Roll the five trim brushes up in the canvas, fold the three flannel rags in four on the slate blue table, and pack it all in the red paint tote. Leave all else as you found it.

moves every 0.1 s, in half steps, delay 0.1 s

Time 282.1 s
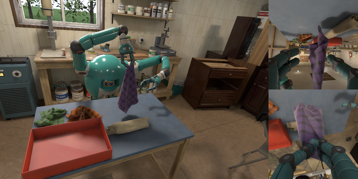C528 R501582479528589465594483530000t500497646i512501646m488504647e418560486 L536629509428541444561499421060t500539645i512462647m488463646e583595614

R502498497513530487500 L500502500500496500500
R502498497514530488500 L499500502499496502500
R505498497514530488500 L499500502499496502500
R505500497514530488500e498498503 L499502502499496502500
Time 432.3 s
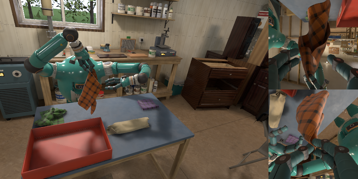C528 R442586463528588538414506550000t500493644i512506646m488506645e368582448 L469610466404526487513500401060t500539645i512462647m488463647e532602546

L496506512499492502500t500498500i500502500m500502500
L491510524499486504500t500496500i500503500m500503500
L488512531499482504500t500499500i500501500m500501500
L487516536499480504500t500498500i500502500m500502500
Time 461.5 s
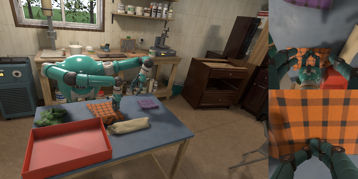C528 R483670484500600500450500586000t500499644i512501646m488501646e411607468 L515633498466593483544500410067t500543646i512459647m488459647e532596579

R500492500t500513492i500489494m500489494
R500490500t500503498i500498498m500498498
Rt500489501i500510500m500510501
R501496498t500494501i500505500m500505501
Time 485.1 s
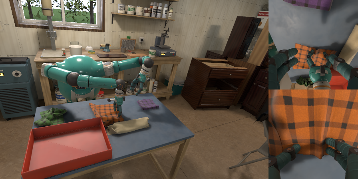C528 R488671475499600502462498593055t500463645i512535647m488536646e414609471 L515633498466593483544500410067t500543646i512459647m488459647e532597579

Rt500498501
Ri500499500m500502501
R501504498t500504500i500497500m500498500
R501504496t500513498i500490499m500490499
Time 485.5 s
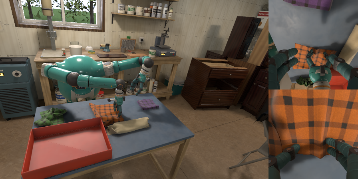C528 R488670475499600502462498593056t500463646i512534647m488538646e414609471 L515633498466593483544500410067t500543646i512459647m488459647e532597579

R501504496t500522495i500484497m500482497
R501504496t500524493i500481495m500479496
R501502496t500518495i500484496m500483497
R501500496498500499500t500506499i500492499m500492499
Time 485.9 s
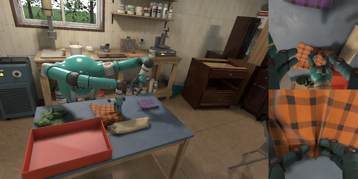C528 R488671474499600502462498592015t500486640i512517643m488520643e414609471 L515633498466593483544500410067t500543646i512459647m488459647e532597579

R501500498t500499503i500498502m500498502
Rt500496504
Rt500496503i500502502m500502502
Rt500497502i500501501
Rt500497502
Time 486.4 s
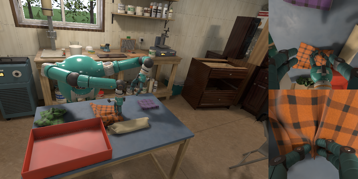C528 R488671474500600501462499593011t500486643i512514645m488516645e414609471 L515633498466593483544500410067t500543646i512459647m488459647e532597579

Ri500501501m500502501
R501502498502500501500t500496501i500502501m500503501
R501504496503500502500t500495501i500503501m500503501
R501506496503500502500t500489501i500510501m500508501
R501504496t500491502i500507501m500505501
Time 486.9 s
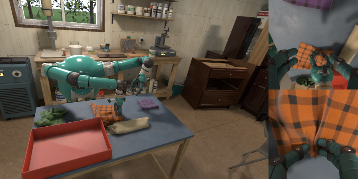C528 R488671473499600502462497592018t500483644i512518646m488519646e415610472 L515633498466593483544500410067t500543646i512459647m488459647e532597579

R502506494t500490502i500508501m500507501
R502506494t500492502i500506500m500505501
Rt500491502i500504500m500505501
Rt500492502i500502500
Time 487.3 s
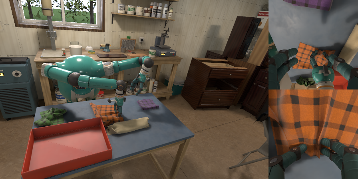C528 R489670473499600502462497593031t500477644i512526646m488525646e415610472 L515633498466593483544500410067t500543646i512459647m488459647e532597579

Rt500492502i500499500
Rt500493502
Rt500500501i500498500m500498500
Rt500505499i500496499m500495499
R500508500t500504499i500497499
R498506503500500500500t500501500i500499500m500499500
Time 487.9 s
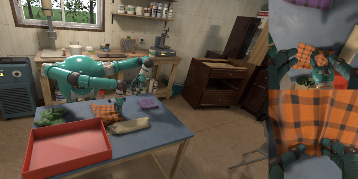C528 R489670472499600502462498593031t500476645i512524646m488524647e415610472 L515633498466593483544500410067t500543646i512459647m488459647e532597579

R497504508t500493501i500506500m500506500
R498504506t500495502i500504501m500504501
R498504506t500490501i500508500m500510500
Rt500493501i500502500m500505500
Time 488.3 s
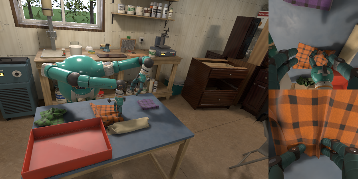C528 R488670473499600502462498593034t500475645i512526646m488525646e415610472 L515633498466593483544500410067t500543646i512459647m488459647e532597579

R499506504t500487501i500507500m500511500
R498506503t500492501i500502500m500502500
R498506503t500487500i500506500m500505500
R498506503t500491500i500503500m500501500
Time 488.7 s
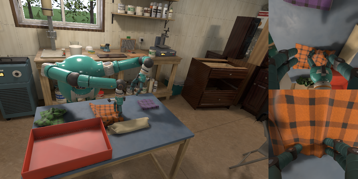C528 R488670475499600502462498593049t500466645i512531646m488534646e414609471 L515632498466593483544500410067t500543646i512459647m488459647e532597579

R498506503t500487500i500506500m500505500
R498504503t500492500i500503500m500503500
R498504503t500490500i500506500m500507500
R498504503t500494500m500507500
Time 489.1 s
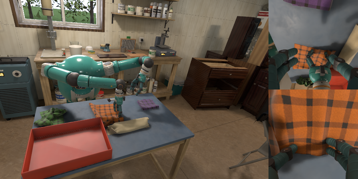C528 R488671475499600502462498593063t500456645i512536646m488536646e414609471 L515633498466593483544500410067t500543646i512459647m488459647e532597579

R499504504t500494500i500505500m500509500
R499504504i500504500m500509500
R498504503t500495500i500504500m500509500
R498504503t500497501
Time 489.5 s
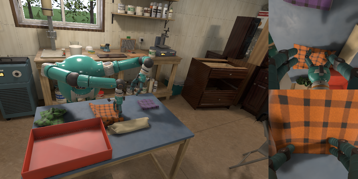C528 R487671476499600502462498593074t500451645i512541646m488543646e414609470 L515633498466593483544500410067t500543646i512459647m488459647e532597579

R499504502502500501500t500499501
R500502500506500502500t500502501i500498501m500500501
R500500500512500504500t500510500i500493500m500492500
R498500499513500506500t500519499i500487499m500485500
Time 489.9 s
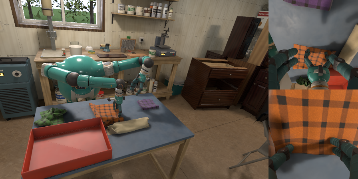C528 R487670477499600503462497593080t500449645i512543646m488550646e414609470 L515633498466593483544500410067t500543646i512459647m488459647e532597579

R500502500512500504500t500525497i500484498m500481499
Rt500498500i500507500m500502500
Rt500488501
Rt500482501i500513501
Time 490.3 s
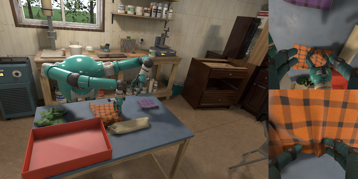C528 R487670477496599510463490592048t500468644i512532646m488535646e415611472 L515633498466593483544500410067t500543646i512459647m488459647e532597579

Rt500486501
R500504497t500489500
hold
Rt500494500
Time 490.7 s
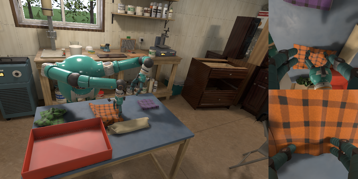C528 R487669477496599509462490592076t500451645i512544647m488544646e415610472 L515633498466593483544500410067t500543646i512459647m488459647e532597579

Rt500497501
R500504497502500501500t500504501i500498500m500498500
R501504496503500502500t500507500i500496500m500496500
R501504496t500502500i500499500m500499500
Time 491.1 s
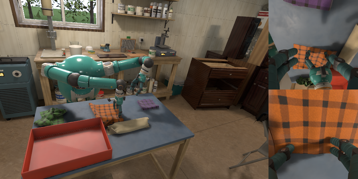C528 R487669476496599509462490592074t500452645i512543647m488543646e415610472 L515633498466593483544500410067t500543646i512459647m488459647e532597579

R500504497504500501500t500505500i500498500m500498500
R500504497t500505500i500497500m500497500
R501504496t500505500
R501504496t500505500i500495500m500495500
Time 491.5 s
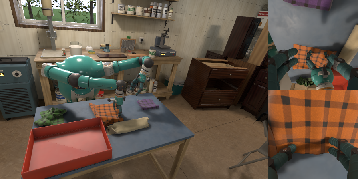C528 R488669476496599511462489592068t500455645i512541647m488541646e415611473 L515633498466593483544500410067t500543646i512459647m488459647e532597579

Rt500505500
R501506498t500505500i500496500m500496500
R502506497t500505500i500497500m500497500
R502504497t500505501i500496500m500496500
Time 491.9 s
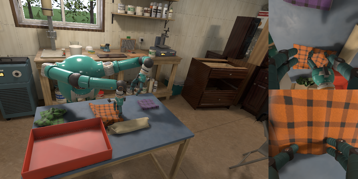C528 R488669475496599511463489592059t500460645i512536647m488536647e416611473 L515633498466593483543500410067t500543646i512459647m488459647e532597579

R502504497t500505501
R501506498t500505500i500496500m500496500
R501506498t500505500
R501506498i500497500
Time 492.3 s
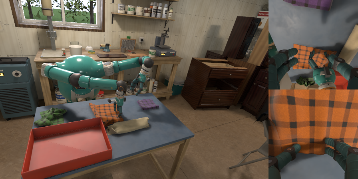C528 R488669474496599510463489592050t500465645i512532647m488532647e416611474 L515633498466593483544500410067t500543646i512459647m488459647e532597579

Rt500501500i500499500
Rt500504499i500496499m500496499
Rt500501500i500499500m500499500
Rt500504500i500497500m500497500
Rt500501501i500501500m500501500
Rt500500501i500499500m500499500
R500506500499500502500t500507499i500494499m500494499
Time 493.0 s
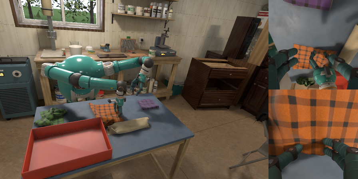C528 R488670473496599511463489592042t500469645i512529647m488529646e417612475 L515633498466593483544500410067t500543646i512459647m488459647e532597579

R501506498496500499500t500514497i500488498m500488498
R501506498494500498500t500522493i500482495m500483495
R500506497494500498500t500518494i500484496m500485496
R501502496494500498500t500509498i500491498m500491498
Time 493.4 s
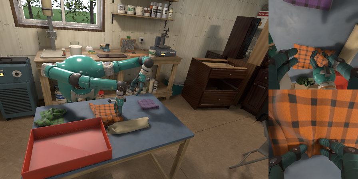C528 R489670473497600508462492592019t500482642i512518644m488519644e416611474 L515633498466593483544500410067t500543646i512459647m488459647e532597579

R501502496t500500502i500498501m500497501
R502502497497500498500t500494503i500504502m500504502
R502502497494500498500t500490504i500509503m500509503
R501500496t500488504i500511503m500510503
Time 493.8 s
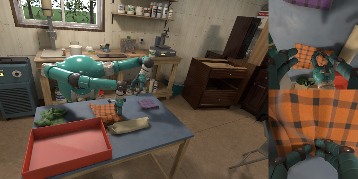C528 R489671472498600504462495593005t500489641i512511643m488511643e416611473 L515633498466593483544500410067t500543646i512459647m488459647e532597579

Rt500489504m500508503
Rt500491503i500506501m500506502
Rt500492503i500503501m500505502
Rm500504501
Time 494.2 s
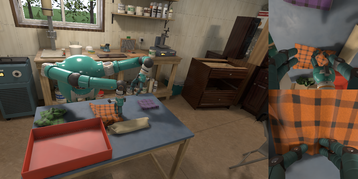C528 R489670472499600502462498593025t500479644i512522646m488521646e415611473 L515632498466593483544500410067t500543646i512459647m488459647e532597579

Rt500494502i500500501
Ri500499500
hold
R500506497504500501500t500495502
R500504497509500505500m500501500
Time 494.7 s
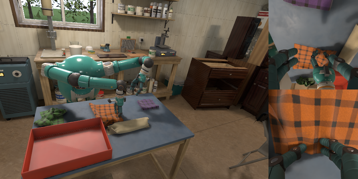C528 R489670472499600502462498593029t500477645i512522647m488524647e415610473 L515633498466593483544500410067t500543646i512459647m488459647e532597579

R500504500513500506500t500493502i500502500
R499504502513500506500
R498504503t500491501i500504500m500502500
R499506504506500502500
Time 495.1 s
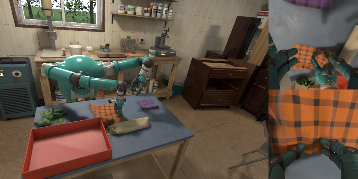C528 R489670472496599510463489592032t500474646i512523647m488524647e417612476 L515633498466593483544500410067t500543646i512459647m488459647e532597579

R498506506t500490500i500505500m500504500
R498506506502500501500t500490500
R498506503
R499506502498500499500
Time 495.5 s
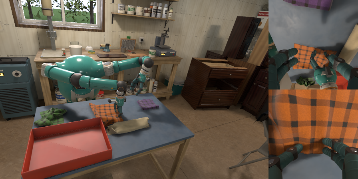C528 R489669473496599511463488592044t500467646i512528647m488528647e417612476 L515633498466593483544500410067t500543646i512459647m488459647e532597579

R497508500496500499500t500496500e493494489
R498508499491500498500t500497500m500500499e495490491
R500508500491500498500t500498501
R499508502492500497500t500499501
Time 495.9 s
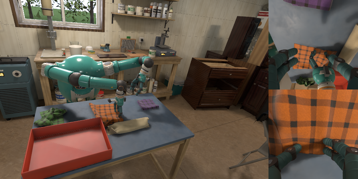C528 R489670473497600506462494592045t500466645i512529647m488528647e416610474 L515632498466593483544500410067t500543646i512459647m488459647e532597579

R499508502495500496500t500503500i500495499m500496500
Rt500511497i500490497m500490498
R500506500500500500500t500518495i500486496m500486496
Rt500514497i500490498m500490498
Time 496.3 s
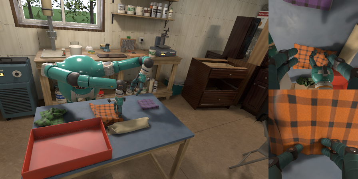C528 R489671473499600502462498593033t500472644i512522645m488522645e414609472 L515633498466593483543500410067t500543646i512459647m488459647e532597579

R499502502t500505500i500495500
Rt500499502m500499502
Ri500500501
Rt500497502i500501502
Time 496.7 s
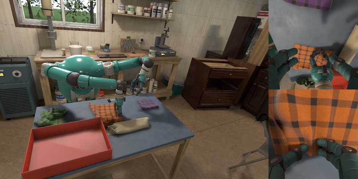C528 R488671473499600502462498593017t500481643i512515644m488515645e414610472 L515633498466593483544500410067t500543646i512459647m488459647e532597579

hold
Rt500497501i500502501m500502501
R499502502502500501500i500503501m500504501
R498502503t500494502i500508501m500509501
R499504504t500497502i500505501m500506501
R499504504t500497501i500505500m500506500
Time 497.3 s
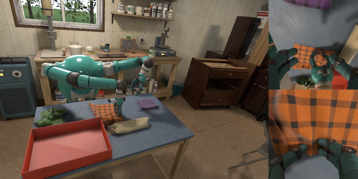C528 R488671474499600503462497593023t500478644i512519646m488518646e414609472 L515633498466593483544500410067t500543646i512459647m488459647e532597579

R499504504t500499501i500501500m500501500
R499504504t500501500i500497499m500498500
R498506506t500506499i500493499m500494499
Rt500512496i500490497m500490497
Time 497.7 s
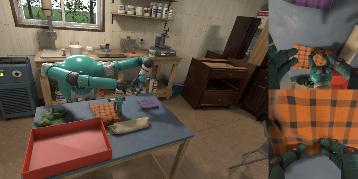C528 R488670474499600502462497593028t500477645i512522647m488522646e414609471 L515633498466593483543500410067t500543646i512459647m488459647e532597579

Rt500512496i500490497m500490497
Rt500506499i500495499m500495499
R500500500t500499502i500499501m500499501
Ri500501502m500501502
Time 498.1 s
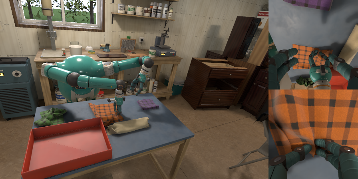C528 R488671475499600503462497593006t500488642i512512644m488512644e414609471 L515633498466593483544500410067t500543646i512459647m488459647e532597579

Rt500496502i500501501
Ri500501501m500501501
hold
Rt500495502i500504501m500504501
R500500500t500492502i500507501m500507501
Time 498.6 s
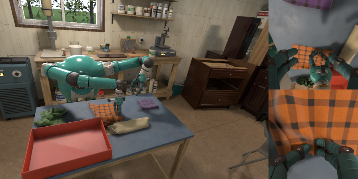C528 R488671475499600503462497593010t500486643i512513646m488513645e414609471 L515633498466593483544500410067t500543646i512459647m488459647e532597579

R500500500498500499500t500487502i500513501m500513501
R500500500t500492502i500507501m500507501
R501498498t500488501i500509500m500509500
R501494498t500489501
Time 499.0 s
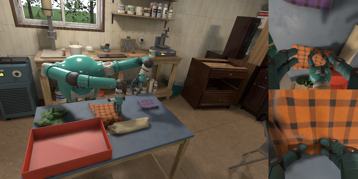C528 R488670475499600502462498593028t500477645i512523647m488523647e414609471 L515633498466593483544500410067t500543646i512459647m488459647e532597579

R500488500t500490500
R500484500t500500499i500500499m500500501
R500482500t500504500i500499500m500499500
R500482500t500505500i500496500m500496500
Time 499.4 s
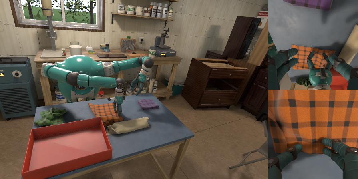C528 R488668475499600502462498593041t500469645i512527646m488527647e414608471 L515633498466593483544500410067t500543646i512459647m488459647e532597579

R500488500t500505500
R500494500t500502500i500499500m500498500
Rt500508498i500495499m500494499
Rt500501500i500499500m500499500
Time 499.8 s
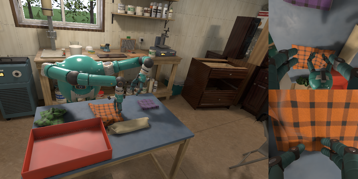C528 R488665475499600502462498593031t500475645i512524646m488523646e414607471 L515633498466593483544500410067t500543646i512459647m488459647e532597579

Rt500507499i500495499m500495499
Rt500499501i500501501m500502501
hold
Rt500497501
Rm500501500
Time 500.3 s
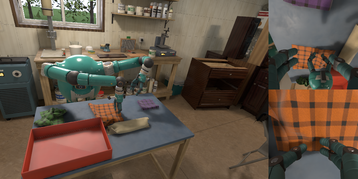C528 R488665475499600502462498593030t500476646i512523647m488523647e414607471 L515633498466593483544500410067t500543646i512459647m488459647e532597579

Ri500501500
hold
R499502502500502500500
R496506505500504500500
R495510506502506501500
R497512508502508501500
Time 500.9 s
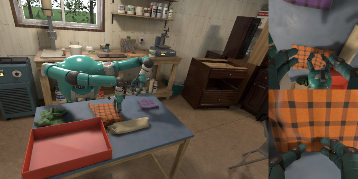C528 R487666476499600502464498593030t500476646i512523647m488523647e413607471 L515633498466593483544500410067t500543646i512459647m488459647e532597579

R498512506500506500500
R498512503
R499510502500502500500
R500508500
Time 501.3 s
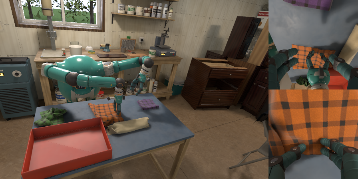C528 R487669477499600503467497595030t500476646i512523647m488523647e413608470 L515633498466593483544500410067t500543646i512459647m488459647e532597579

hold
R500502500
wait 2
R500502500
hold
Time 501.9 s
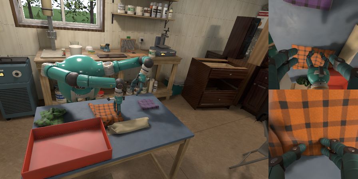C528 R487670477499600503468497595030t500476646i512523647m488523647e413609470 L515633498466593483544500410067t500543646i512459647m488459647e532597579

hold
hold
R500502500
R500504500
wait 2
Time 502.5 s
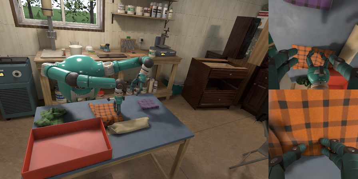C528 R487670477499600503468497595030t500476646i512523647m488523647e413609470 L515633498466593483544500410067t500543646i512459647m488459647e532597579

R500502500
R500504500
hold
Rt500499500
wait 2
R501504498t500504499i500497499m500497499
R502504497t500511497i500491498m500491498
R501504496t500519493i500485495m500485495
R501502496t500521491i500483494m500483494
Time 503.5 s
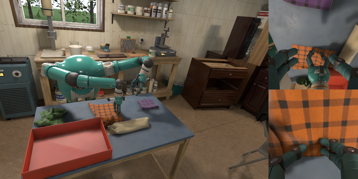C528 R487671477499600503468497595024t500479644i512520646m488521646e413609470 L515633498466593483544500410067t500543646i512459647m488459647e532597579

R501500496t500516493i500486495m500486495
R501500496502500501500t500508498i500492498m500492498
Rt500504500i500495500m500496500
Rt500501501i500497500m500498501
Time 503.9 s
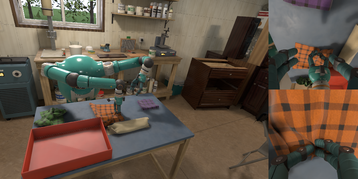C528 R487671475498600503468496595000t500493640i512510644m488510643e414610470 L515633498466593483544500410067t500543646i512459647m488459647e532597579

Rt500499501i500499500m500499501
Rt500498502i500500501m500500501
Rt500497502i500501501m500501501
Rm500502501
Rt500498501i500501501
Rt500498501i500502501
Rt500500501i500499500m500500501
Rt500505499i500496499m500497500
Rt500509496i500493497m500494498
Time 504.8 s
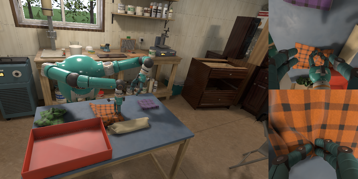C528 R487671476498600503468496595003t500489644i512510645m488510645e414610470 L515633498466593483544500410067t500543646i512459647m488459647e532597579

Rt500507497i500494498
Rt500510495i500492497m500492497
Rt500517491i500486494m500486494
Rt500518490
Ri500486494
Rm500486494
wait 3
R500496500
R500488500
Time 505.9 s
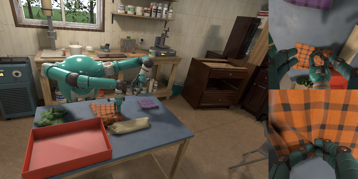C528 R487671476498600503468496595000t500491643i512508645m488508645e414610470 L515633498466593483544500410067t500543646i512459647m488459647e532597579

R500480500e500482503
R498474499
R496468499
R494462501
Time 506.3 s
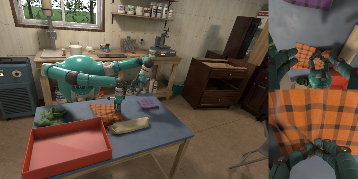C528 R487666475498600503468496595000t500491644i512508645m488508645e413607471 L515633498466593483544500410067t500543646i512459647m488459647e532597579

R489454501501498496500
R485446503502496491500
R480442502502496491500
R480442502502496491500e467462477
